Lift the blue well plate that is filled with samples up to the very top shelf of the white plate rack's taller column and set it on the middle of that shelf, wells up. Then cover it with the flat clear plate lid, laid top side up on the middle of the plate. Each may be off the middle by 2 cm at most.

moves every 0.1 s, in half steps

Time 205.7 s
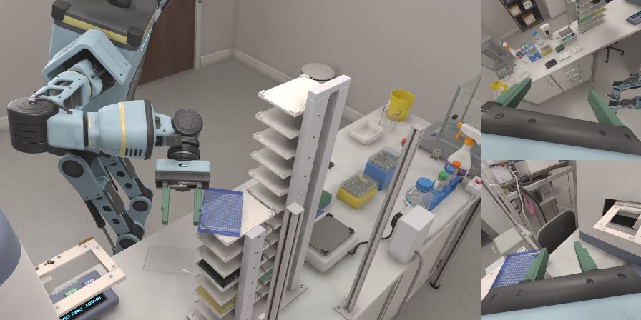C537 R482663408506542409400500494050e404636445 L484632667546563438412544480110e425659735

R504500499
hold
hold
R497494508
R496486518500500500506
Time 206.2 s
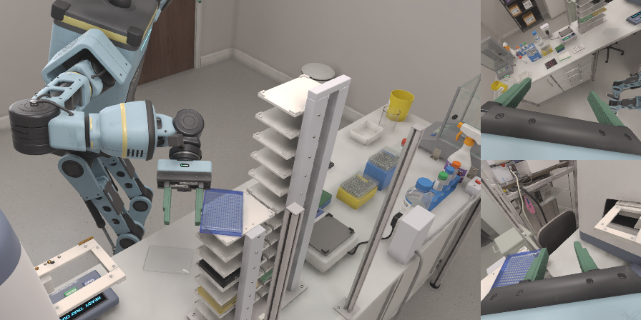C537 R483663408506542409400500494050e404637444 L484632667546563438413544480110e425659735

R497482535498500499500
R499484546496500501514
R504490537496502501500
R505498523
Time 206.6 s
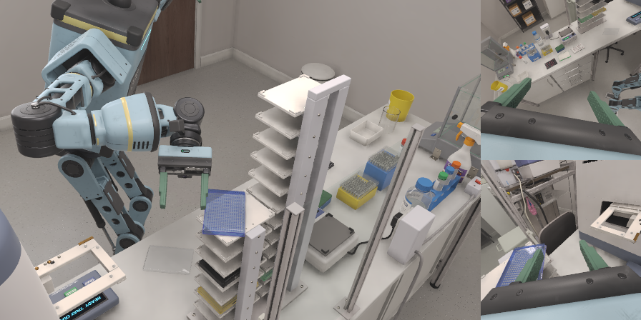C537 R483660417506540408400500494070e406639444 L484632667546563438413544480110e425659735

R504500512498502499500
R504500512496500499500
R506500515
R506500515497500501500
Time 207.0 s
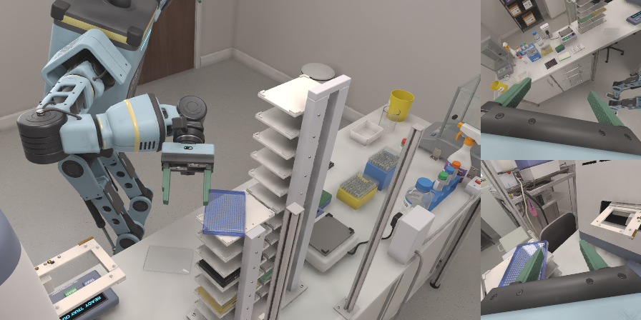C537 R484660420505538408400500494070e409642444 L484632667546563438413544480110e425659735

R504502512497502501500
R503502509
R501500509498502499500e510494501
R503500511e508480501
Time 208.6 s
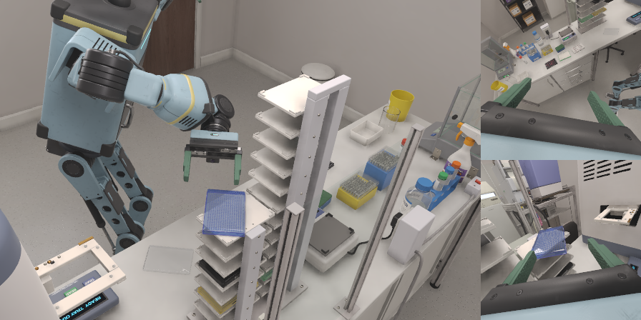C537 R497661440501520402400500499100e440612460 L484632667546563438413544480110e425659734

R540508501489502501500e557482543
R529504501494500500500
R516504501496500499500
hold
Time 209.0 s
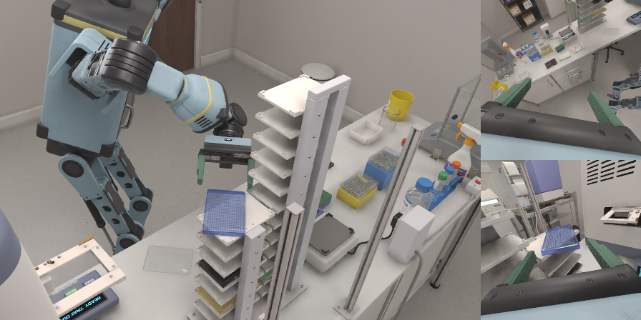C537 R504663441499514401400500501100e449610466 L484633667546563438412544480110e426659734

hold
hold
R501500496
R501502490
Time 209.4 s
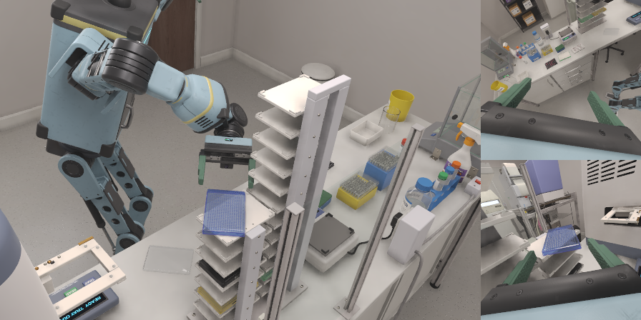C537 R504663441500514401400500501100e449610466 L484632667546563438413544480110e426659734

R500504481
R502504475
R503502473
R502504475501500503500
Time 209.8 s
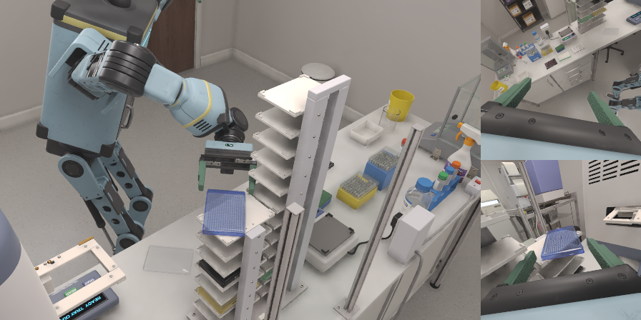C537 R505663436499514401400500501100e448611465 L484632667546563438413544480110e426659734

R502504482
R502502488500500500500
hold
hold
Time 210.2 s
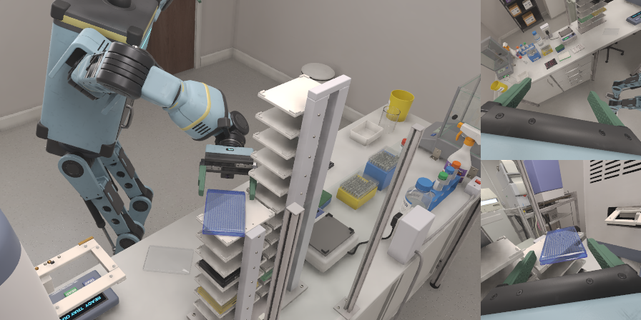C537 R505664433499514401400500501100e447611464 L484632667546563438413544480110e426659734

hold
R500500500500500500470
hold
hold
hold
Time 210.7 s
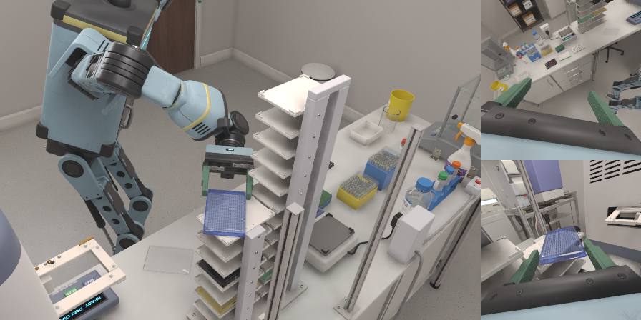C537 R505664433499514401400500501085e447611464 L484632667546563438413544480110e426659734

hold
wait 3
R496496501
R489492501499500502500
R472490503e484476505
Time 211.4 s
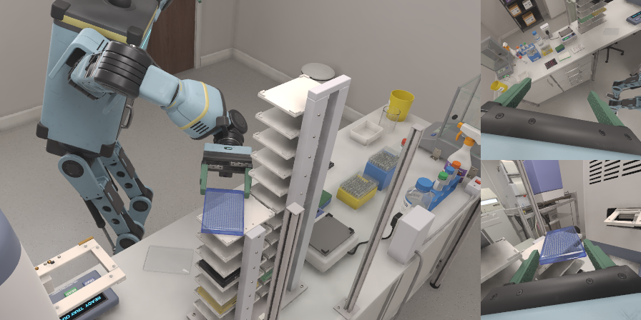C537 R503663433499514401400499501084e446611463 L484632667546563438413544480110e426659734

R454488506500498500500e469466504
R454468506500492500500
R465446503500486500500
R483418501500478500500
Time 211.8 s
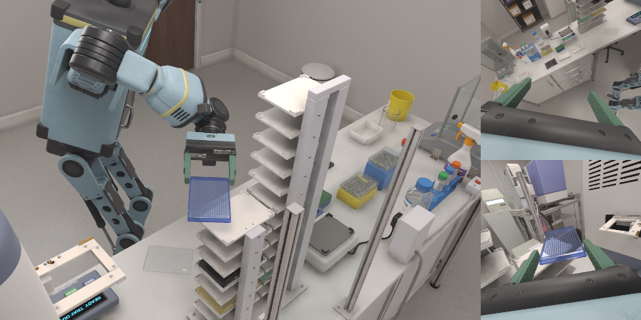C537 R495654434508514401400499492084e435603463 L484632667546563438412544480110e426659734

R495404503500474500500
R499396504500472500500
R501394503500470500500
R501394503500470500500
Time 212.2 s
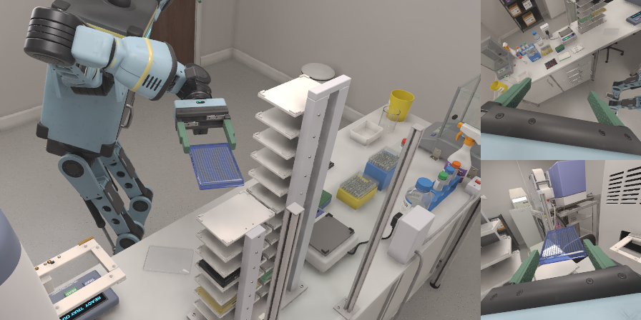C537 R494632434529514405404499471084e413596463 L484632667546563438412544480110e426659734

R499396502498470499500
R499396504498470499500
R501396504500470500500e419514502
R504402508500472500500e439518499
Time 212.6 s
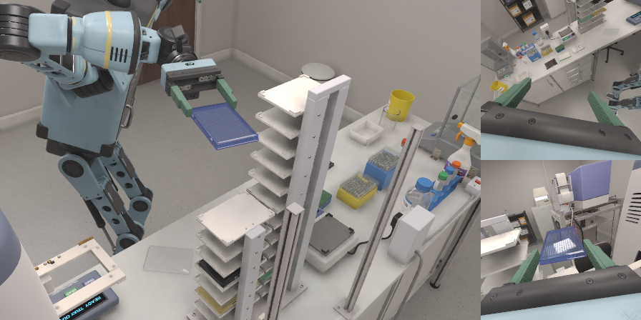C537 R494612435547514413412499452084e394596465 L484633667546563438412544480110e426659734

R511412512500474500500e460512501
R525428521500476500500e485498506
R540448532500480500500e510488508
R557472544501486498500e541490497
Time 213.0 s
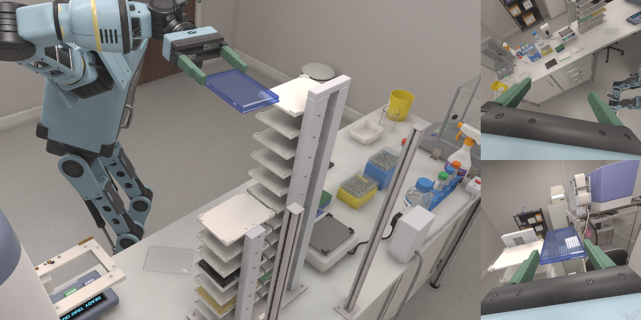C537 R500595441563514423423499437084e390596466 L484632667546563438413544480110e426659734

R571492553501490498500e566492493
R580504556498492499500
R583510560498492499500e580478512
R577512560e581486510
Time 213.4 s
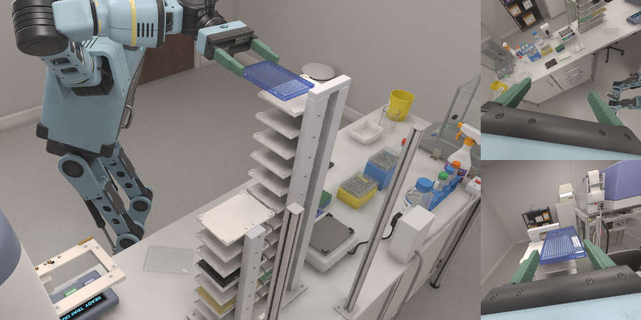C537 R515596452567514427426499433084e406592467 L484632667546563438413544480110e425659734

R568514550500494500500e572496505
R542516527e546508496
R517514506e521514488
R501510498e506512489
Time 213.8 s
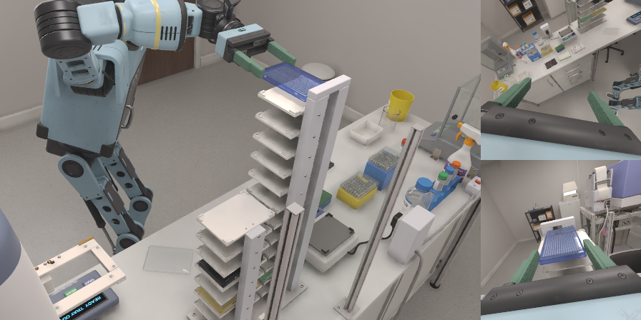C537 R525599459568514428428499431084e417593467 L484633667546563438412544480110e426659734

hold
hold
R502500501
hold
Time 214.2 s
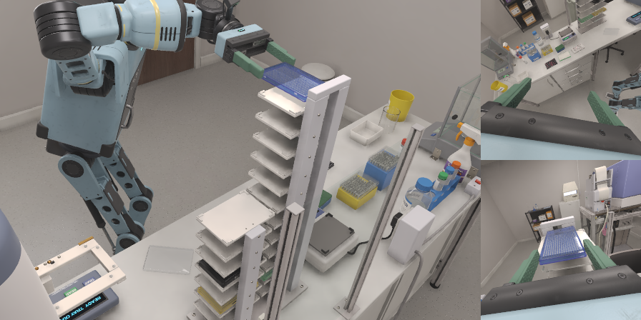C537 R525599459569514429428499431084e417593466 L484633667546563438412544480110e426659734

R499504497501500498500
R499506496
R500510494503500499500
R500514494
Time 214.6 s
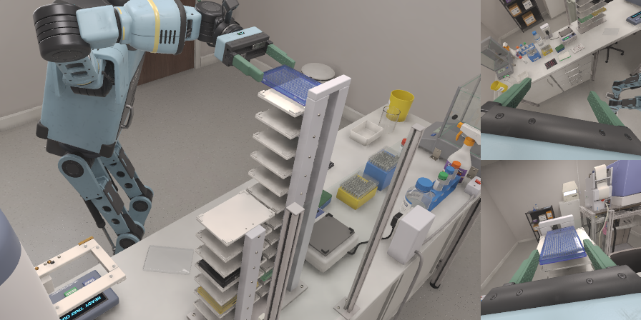C537 R525601458569514429428500431084e417594465 L484632667546563438413544480110e426659734

R499512496
R501506498
hold
hold
R499500502
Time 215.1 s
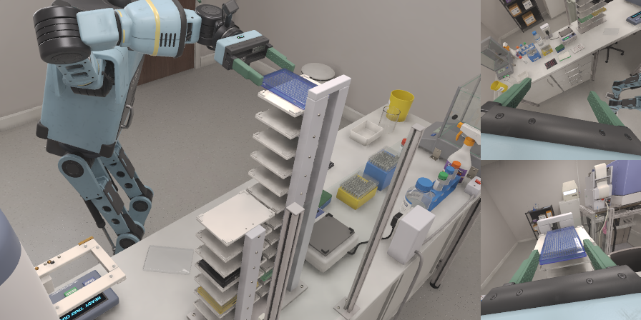C537 R525602457569514429428500431084e417595465 L484632667546563438413544480110e426659734

R499500502501500498516
hold
hold
hold
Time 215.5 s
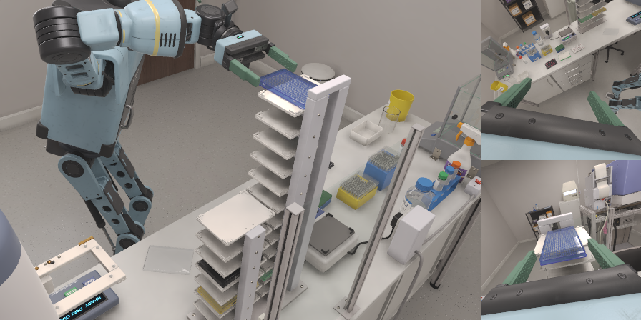C537 R525602457569514429428501431100e417595464 L484632667546563438413544480110e426659734

hold
hold
R494500506
R484500516500500500510
R471498530
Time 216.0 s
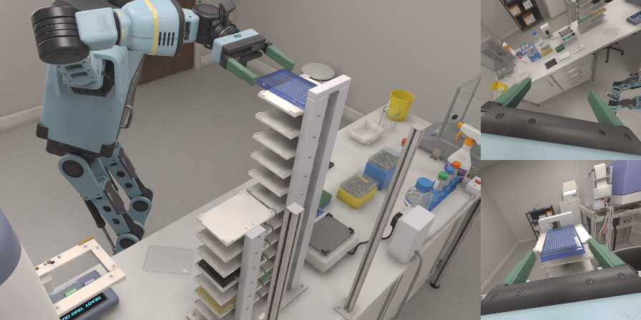C537 R523602459569514429428501431101e416595465 L484632667546563438412544480110e426659734

R459498541
R449504544501496503500
R443512538502494507500
R437524530503492509500
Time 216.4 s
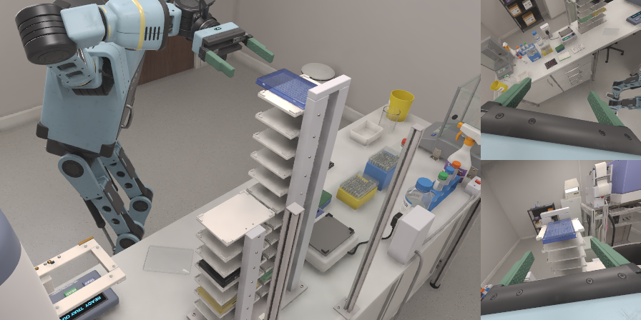C537 R511604469571516431430499428110e410595464 L484632667546563438413544480110e426659734

R438532521505490510500
R451528515506490508500
R470518509504494506500
R488508504
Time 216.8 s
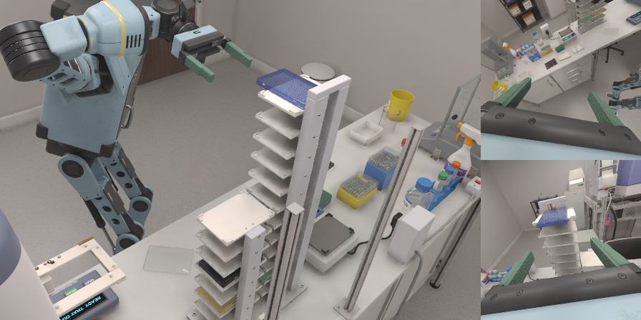C537 R502609471574522436435498424110e402602459 L484632667546563438413544480110e426659734

R497502501
hold
hold
hold
R502502501
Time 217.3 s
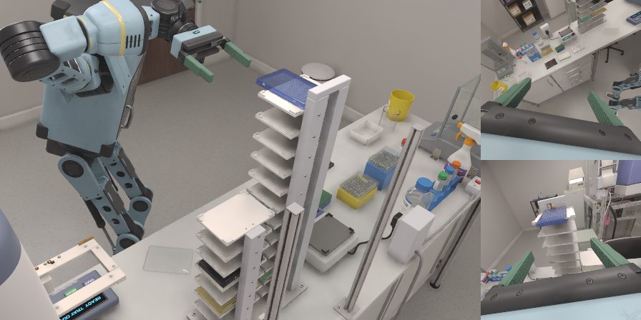C537 R502609471574522436435498424110e401602459 L484632667546563438413544480110e426659734

R504506501499498502500
R506512502501496504500
R510518501502494507500e510514489
R515524501501492509500e514522484
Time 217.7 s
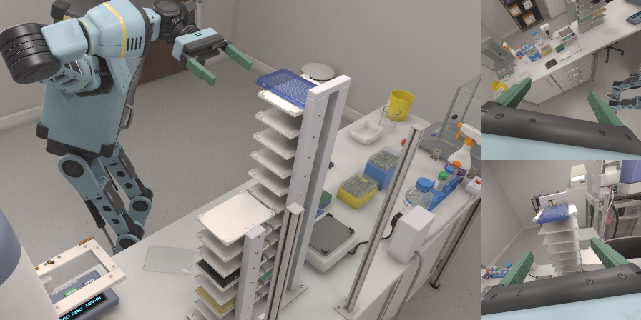C537 R503611472575525438437497423110e403604458 L484632667546563438413544480110e426659734

R516530501503490509500e517528480
R518536502503488511500e518534479
R520542503503486511500e520540477
R522550503504486514500e523548474
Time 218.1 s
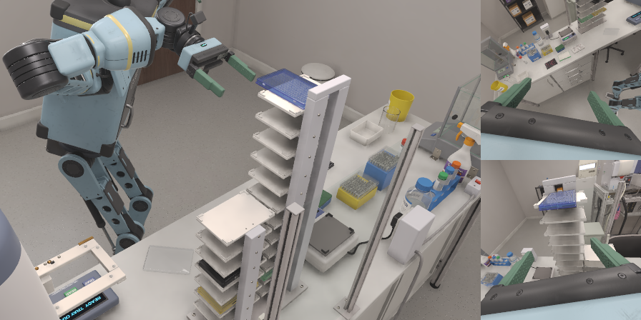C537 R507619472577532445444493417110e406611453 L484633667546563438412544480110e426659734

R521552505506484515500e523554474
R521556505506482515500e523564474
R521560505506480515500e521570475
R520568503506480515500e518576477
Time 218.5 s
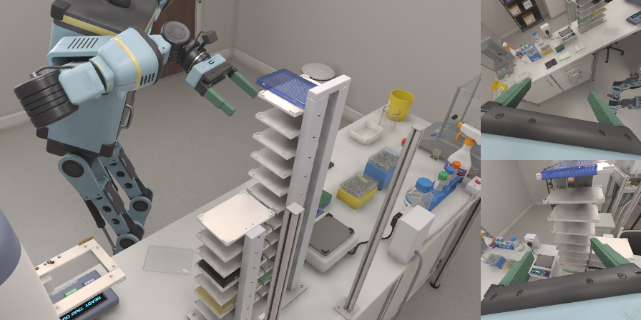C537 R512631473580543457457491410110e411624447 L484633667546563438412544480110e426659734

R518570502506480515500e516584478
R516574503506478515500e512586483
R512578502508478513500e506592487
R508578501509480511500e501598492
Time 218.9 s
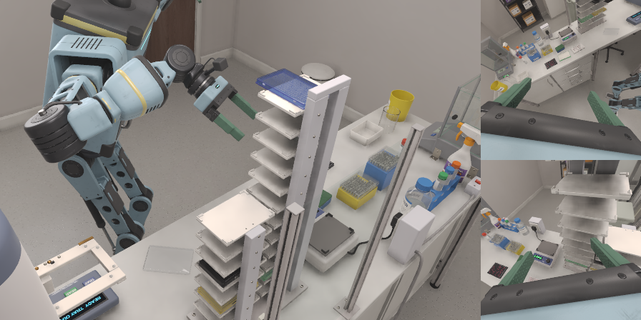C537 R516647474580553472473492404110e414643444 L484632667546563438413544480110e426659734

R504584499507480511500e498598499
R501586496508480509500e488604504
R496586494508482509500e482604511
R490590492508484507500e475602519
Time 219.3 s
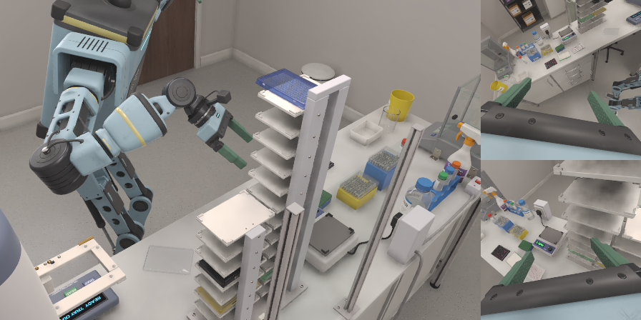C537 R516666473579560487488496401110e412665445 L484633667546563438412544480110e426660734

R484586490507486504500e466598526
R479592489506488506500e462594532
R475590487507490504500e458590538
R468592487507490504500e451586545
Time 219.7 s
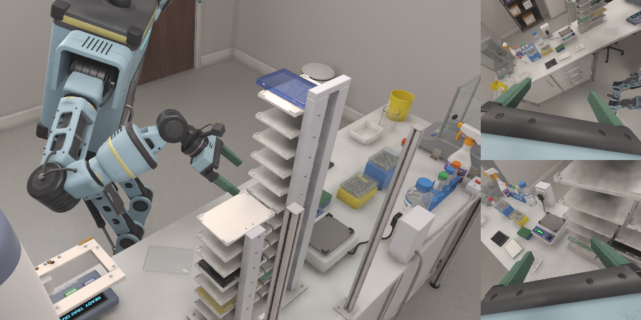C537 R512686470577563498497501400110e403686451 L484633667546563438412544480110e426660734

R463590485505492504500e445578551
R457590483505496504500e444570555
R451590483503498505500e440562560
R448586485e439554562
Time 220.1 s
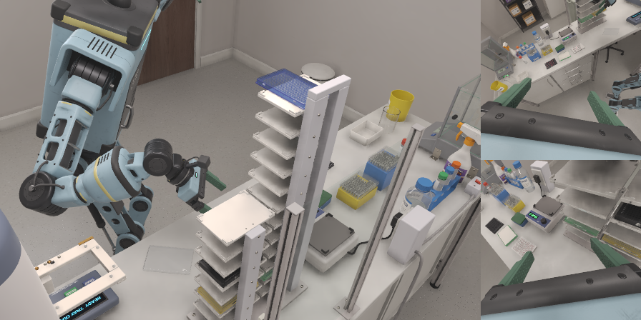C537 R504703467576565504501504400110e391702463 L484633667546563438412544480110e426660734

R446580486501500503500e440546564
R439580486501500504500e442540565
R439574488500502506500e442532565
R436570491e447524564
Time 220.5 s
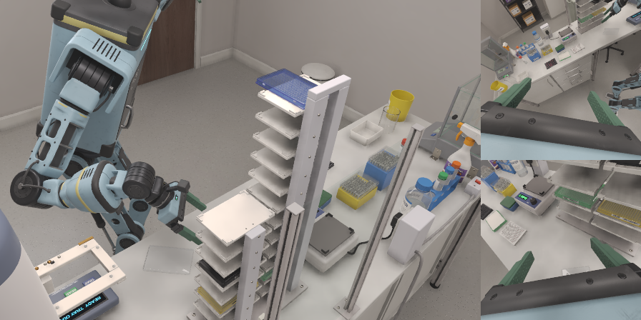C537 R492720464574567504502504400110e378710477 L484633667546563438412544480110e426659734

R437564492498504506500e449518563
R437560492497504508500e452514560
R441552495498502506500e458508556
R442550495498502506500e461504552
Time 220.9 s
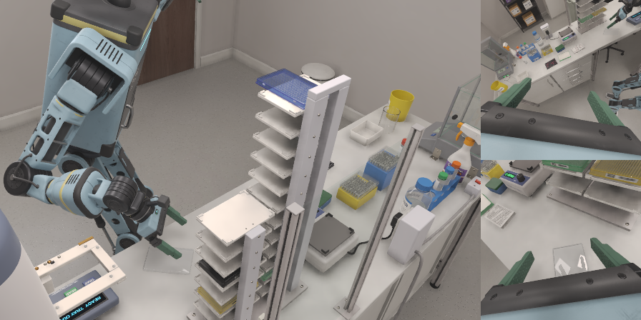C537 R477736462571571501499503400110e368713491 L484632667546563438413544480110e426659734

R446542497496504505500e467502548
R452536499496504505500e471500541
R458530499498502506500e478500535
R466522499499502504500e482498528
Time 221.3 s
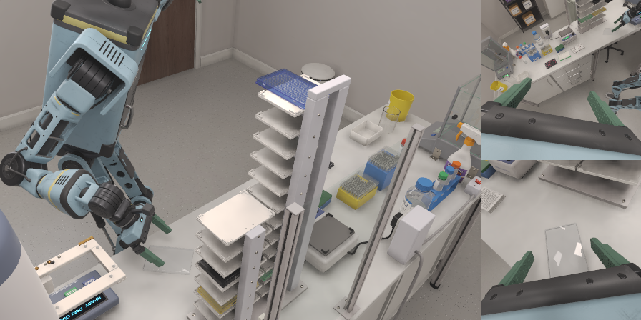C537 R466744462568573498497501400110e361714500 L484632667546563438412544480110e426659734

R472518501499502504500e486498523
R479514499e490500518
R489506501
R496504501
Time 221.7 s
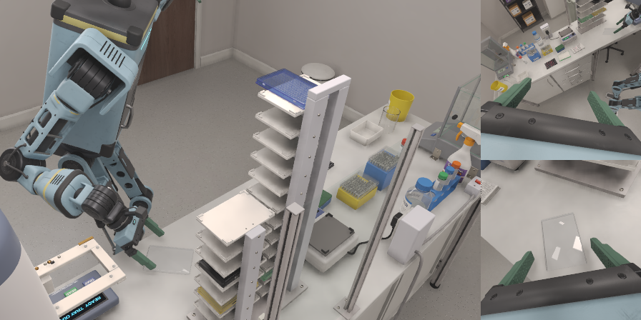C537 R462747462567574497496500400110e359713504 L484632667546563438413544480110e426659734

hold
hold
hold
R500506500
R498514499
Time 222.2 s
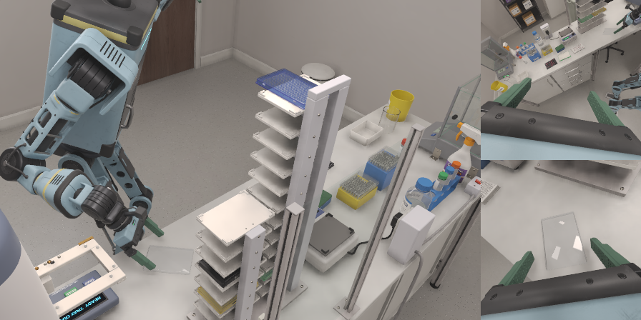C537 R462747462567574497496500400110e359713504 L484632667546563438413544480110e426659734

R498524499499500502500
R498530499
R498524499
R500516500
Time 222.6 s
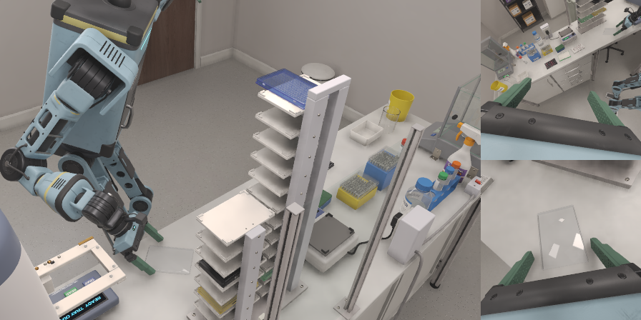C537 R461753462566575497496500400110e359714505 L484632667546563438413544480110e426659734

hold
R500502500
hold
hold
R500500500500500500460
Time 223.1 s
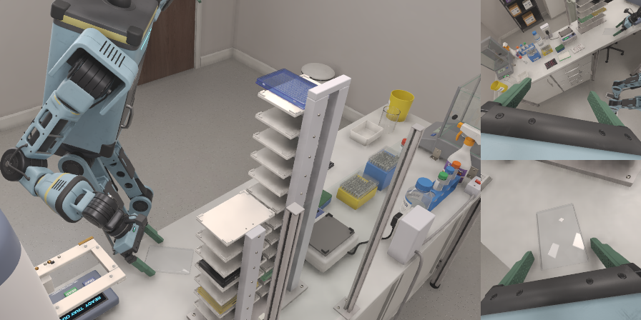C537 R461754462566575497496500400110e359714506 L484632667546563438413544480110e426659734

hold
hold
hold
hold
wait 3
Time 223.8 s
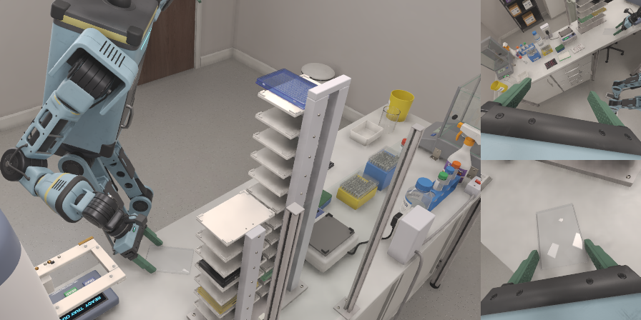C537 R461754462566575497496500400088e359714506 L484632667546563438413544480110e426659734

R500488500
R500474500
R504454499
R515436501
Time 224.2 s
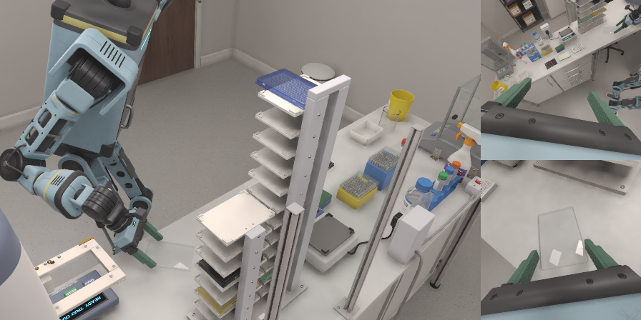C537 R462746462566575497496500400089e359713504 L484632667546563438413544480110e426659734

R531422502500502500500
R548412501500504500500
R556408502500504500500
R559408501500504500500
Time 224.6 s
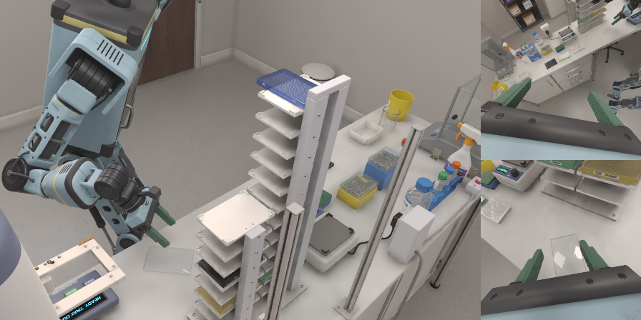C537 R472727462566575495493500400070e366713493 L484632667546563438413544480110e426659734

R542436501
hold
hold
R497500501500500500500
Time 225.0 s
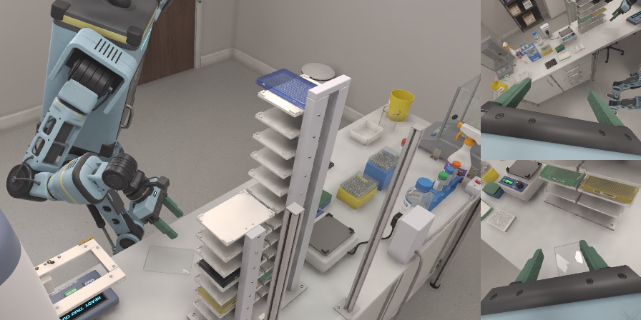C537 R476721462566575495493500400070e372713486 L484632667546563438413544480110e426659734

R500500500
hold
R500502500500500500505
R494510500
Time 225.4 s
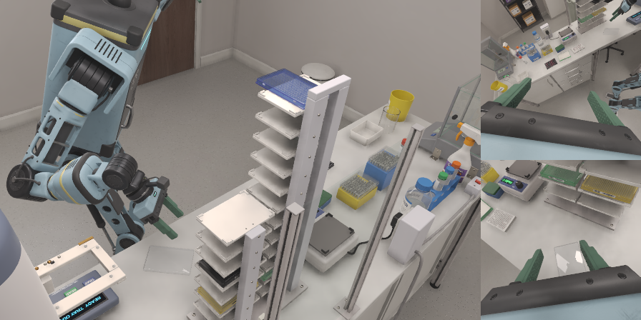C537 R476721462566575495492500400071e372713486 L484632667546563438413544480110e426659734

R485522499500498500516
R475540498
R466556499500498500514
R460566499501498498500
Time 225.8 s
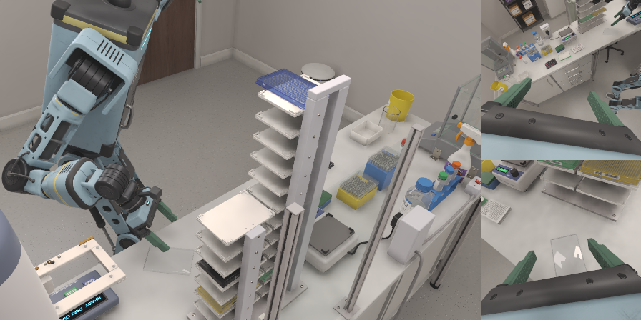C537 R470732462566575496494500400101e366713492 L484632667546563438413544480110e426659734

R459568497501498498510
R463564496500498500500
R471558499500498500500
R483550501500498500500
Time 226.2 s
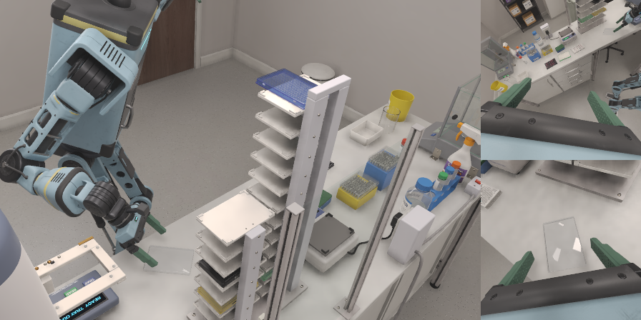C537 R463745462567574497496500400110e359713501 L484632667546563438413544480110e426659734

R494542500
R498536499
R500532500
R500524500
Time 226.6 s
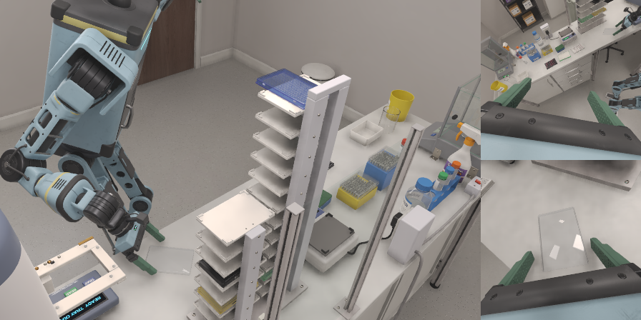C537 R462753462567574497496500400110e359714504 L484632667546563438413544480110e426659734

R500516500
hold
R500502500
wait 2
R500500500500500500460
